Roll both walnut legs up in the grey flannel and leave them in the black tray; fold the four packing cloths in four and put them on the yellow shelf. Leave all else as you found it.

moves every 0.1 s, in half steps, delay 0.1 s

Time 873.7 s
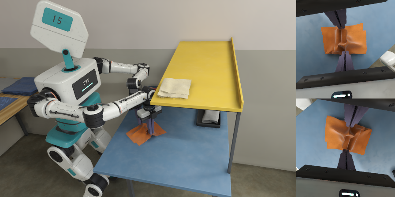C531 R488699484497600503582501557003e433628433 L472699507506600492418500443003e479646586

R494472502502504499500 L496474501500504500500
R490472501 L495472504500504500500
R490472501500504500500 L492470503499504498500
R490470501502504499500e497478492 L493472505499504498500
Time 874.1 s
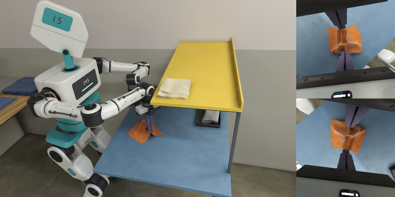C531 R487692484498600504583500555003e432625431 L472692507506599492417500445003e480643585

R490472501503504501500 L492474503e504476501
R489476500 L492476503502502499500e506470500
R491482499500502500500 L492482503502502499500e505476502
R496488499 L494488502500502500500e503480501
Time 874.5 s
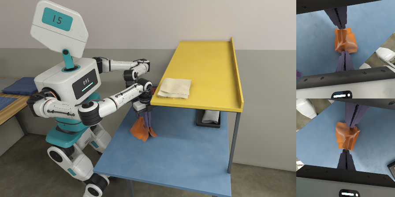C531 R484686485498600506585499553003e431621429 L470687508507599492416502446003e481638585

R498494501 L499494503
L501498502
hold
hold
hold
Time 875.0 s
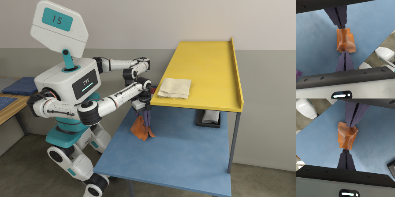C531 R484685485498600505585499552003e431620429 L470685508507599491415501447003e481636586

L500500500
R500492500e499492498 L500492500e500490500
R500478500e499476498 L500478500e500476500
R500464500e499462498 L500464500e500462500
R500452500e499454498 L498452501e500454500
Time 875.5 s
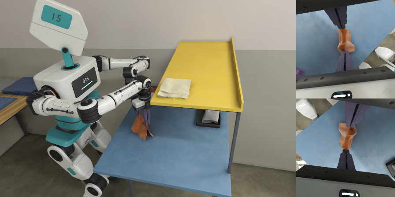C531 R484682485498600505585499552003e431618429 L470682508507599491415501447003e481633585

R500444500e500448500 L500444500e501448497
R500444500e500450500 L500444500e501450497
R500450500e500452500 L500450500e500452500
R500456500e499454498 L500456500e500454500
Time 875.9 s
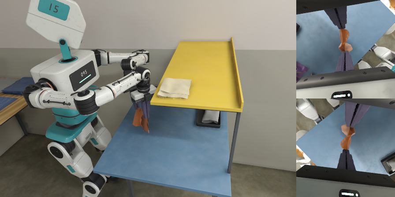C531 R484671485498600505585499552003e431607429 L470671508507599491415501447003e481622585

R505448496e500448500 L500456500e500454500
R512432492e498440501 L500456500e500456500
R521424486e498436501 L498460501e500460500
R529416481e498430501 L498466501e500464500
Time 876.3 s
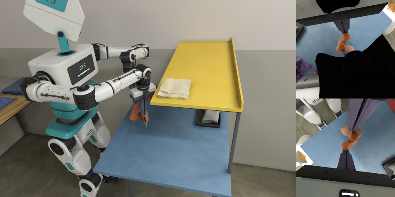C531 R480667487490599510585503552003e431601429 L470660508507599491415501447003e481612585

R501500497499500498500e500500500 L497514499e499506503
R506506494e500512500 Le500526500
hold
L502496499
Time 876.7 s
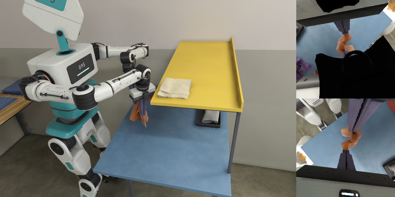C531 R479668487490599511585503552003e431601429 L469662508507599492415501447003e481612585

hold
hold
R499490498499504498500 L503494501501504497500
R497480499501510496500 L503486503501510496500
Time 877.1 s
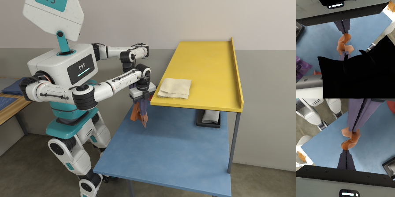C531 R479667487490599511585503552003e431601428 L470661508507599492415502447003e481612585

R497466497502516489500 L502478506501516491500
R493464498502520489500 L505474507502520489500e501470504
R494458500504522488500 L506468506502524489500e501458510
R494456500504524488500 L510466509502524489500e501460508
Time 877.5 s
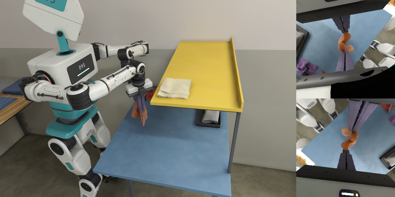C531 R479660487500599513591495541003e428597424 L471656509513599491409508459003e481608586

R496454499504524486500 L510464511504524486500
R496454501504524486500 L510462511504526486500
R496454501504524486500 L512462511502526489500e495466517
R498454501504524486500 L515462512502524489500e493456522
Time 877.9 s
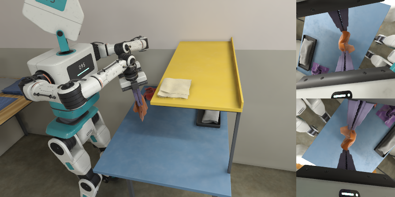C531 R478650487513598514596484523003e424592418 L473648512521597490404518477003e481601588

R498454501504526486500 L513462512502524487500e491464518
R499454503504524486500 L513462512504524486500e494476519
R499456504504522486500 L515460514502524487500e492484520
R503456508502522487500 L519458512499522485500e490484527
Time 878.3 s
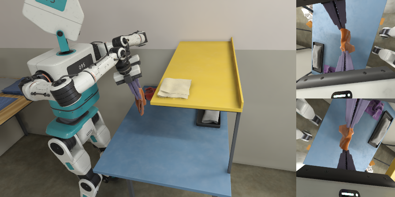C531 R477640487526596513596473505003e421587415 L476640514528595487404528495003e480594592

R502456512500522487500 L522458515499522485500
R502456518499522485500 L527456516499522485500
R505458520498522484500 L529456515499522485500
R508458518499520485500 L528456514499520485500
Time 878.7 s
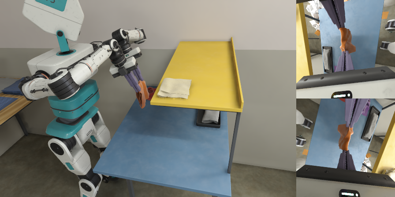C531 R478631490539592508592462489003e420580417 L481631518536591481408538511003e477591599

R512456515500516487500 L527456512500516487500
R515456514499512490500 L529456511498512488500
R520458510499508490500 L530456508498508488500
R523458507499508490500 L530456507499506490500
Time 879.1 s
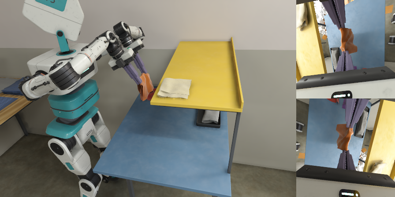C531 R481621494547588503587454479003e421574422 L487621520542587475414547521003e474589605

R520452502498506488500e495470517 L523454500499504490500
R515448499496502489500e491472510 L516450498497502491500
R512444498497500491500e488474508 L511444496496500489500
R511440496497500491500e488474508 L511438496498500488500
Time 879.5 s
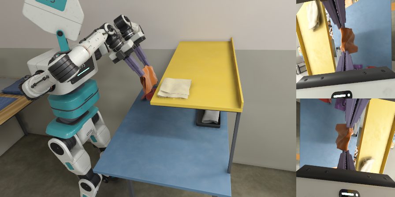C531 R484612494553585500582448478003e420568426 L492612520546584473418552523003e473586606

R509436497498500488500e487472507 L511436496499500490500
R509434497498500488500 L509436497497500491500e489460498
R509436497497500491500 L508436499496498489500e482456504
R508438497497500491500 L508438499496498489500e485464501
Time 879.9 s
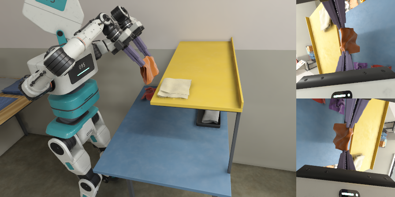C531 R487597493560580498578441479003e418562427 L494597520553579471423560521003e472580604

R509442497496500489500 L508444497497500491500
R511450496498500488500 L509450497499500490500
R512462498498500488500 L512460498498500488500
R512470498496500489500 L514470497496500489500
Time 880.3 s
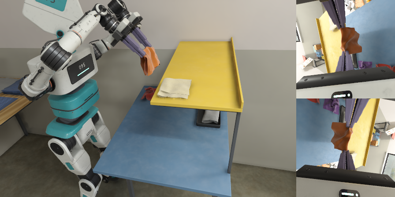C531 R489585493566575497573435480003e415558430 L496585519559574469428566520003e470573603

R516480497497500491500 L518482496497500491500
R521490495497500492500 L520490495497500492500
R528496490499500492500 L527496493497500492500
R533496491500500494500 L535496490498500494500
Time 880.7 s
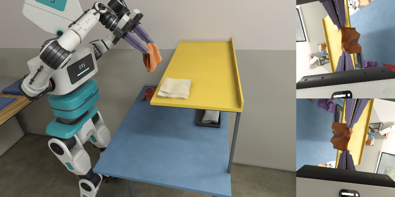C531 R492581492570571495569430482003e415557430 L499581518564570468432570519003e470573603

R540496488498500494500 L541496490500500494500
R547496488497500492500 L545496489499500492500
R550496487497500492500 L550496487497500492500
R554496485497500492500e509506507 L554496485498500494500
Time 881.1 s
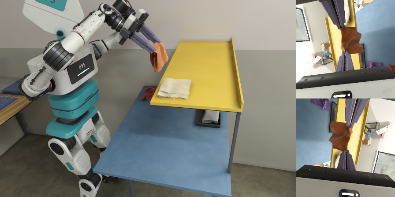C531 R502580489574567494565426483003e417559431 L509580516567566467436574518003e471574602

R558498484499500492500e510506509 L558498484498500494500
R558496484499500492500 L560498483497500492500
R559496481497500492500 L560496483497500492500e505504490
R560498483498500494500 L560496483497500492500e509508484
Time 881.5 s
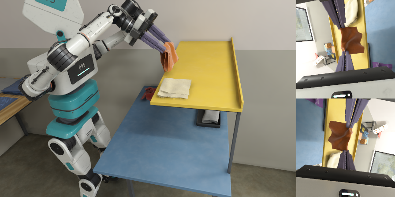C531 R515580486577563493562423483003e419561433 L522580512570563466439577517003e473576599

R558498484499500492500 L559496486497500492500e512512481
R558496484499500492500 L556498485497500492500
R554498485497500492500 L554498485497498492500
R550498487498500494500 L552500486498498494500
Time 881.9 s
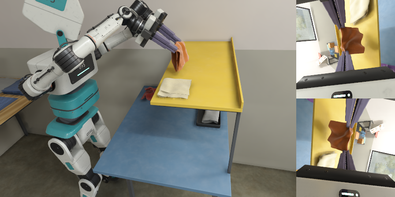C531 R527579482580560493559420484003e423563436 L534579508573559465442580516003e475578596

R549498487500500494500 L550498487498500494500
R550500485500500494500 L549500487500500494500
R548502485498500494500 L549502487500500494500
R549504487498502494500 L549502487498500494500
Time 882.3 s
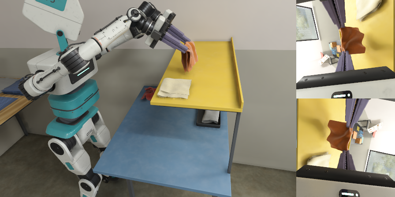C531 R537579480581557493556419485003e426567441 L544579506575557465445582515003e477580591

R549504487498502494500 L549504487
R549504487498500494500 L547506488499500496500
R545504489 L545506489498500494500
R539504491501500496500 L539504491
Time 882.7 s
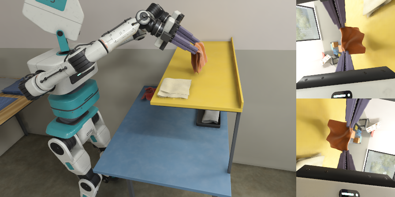C531 R549581476583555492553417486003e430570448 L556580503576554465447584515003e478581587

R530502494 L530502494499500496500
R519500493499500496500 L519502493
R509500497
L502500499
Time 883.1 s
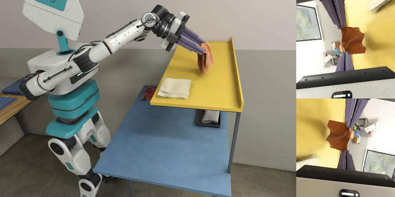C531 R554581475584553492552415486003e432572455 L562581501577552464449585514003e479582584

hold
hold
hold
hold
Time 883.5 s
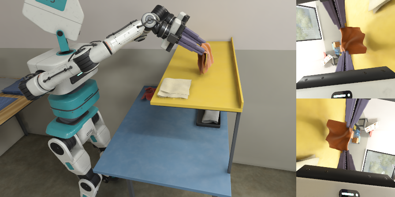C531 R555581475585553492551415486003e432573455 L562581501577552464449585514003e479582584

hold
hold
R499504498 L498504501
R496510499 L496510501
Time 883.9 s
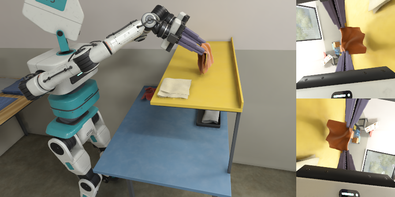C531 R555581475584553492551415486003e432573455 L562581501577552464449585514003e479582584

R492514501 L494516502
R488516502 L489516504500498500500e498500513
R480514503e493492467 L479514505
R470512506 L471510508
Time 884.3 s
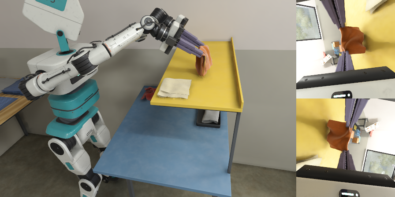C531 R553585475585553491551415486003e432573450 L560584502578552465449585514003e479583586

R465508508 L467510509
R463510511 L465510510
R465512510 L465512510
R467514509 L467512509
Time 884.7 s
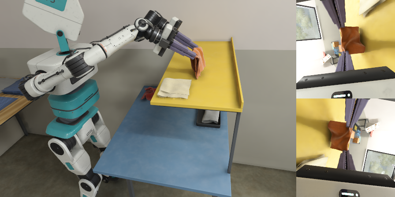C531 R545587477585552492551415486003e429571442 L552587503578552465449585513003e478585591

R467514509 L469514509
R468516507 L469518509501500502500
R471518508 L471520508
R473522507 L473522507
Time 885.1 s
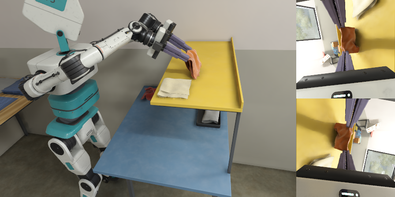C531 R539589479585552491551415486003e427571436 L546589505578552465449585513003e477586595

R475526507 L475524509
R477526506 L475526509
R477528506e494498489 L477528508
R477528506 L479528505
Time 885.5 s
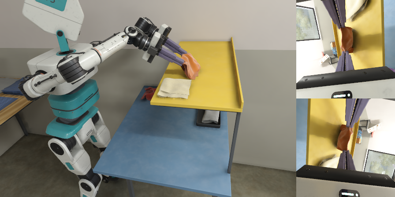C531 R532595481585553492551415486003e426572432 L540595507578552465449585514003e477589599

R477526506 L477526506e495506517
R477526506 L477526506501500502500e495500515
R477524506501502502500 L477524506
R477524506499502504500 L477524506501500504500
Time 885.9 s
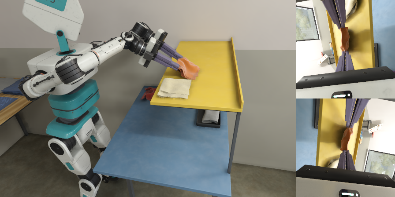C531 R527601482585553491551415486003e424572429 L535601508577553465448585514003e476590603

R477524506499500504500 L475524509
R477522506501500504500 L477522508501500504500
R479520505 L479518505
R480516505501500502500 L482516504
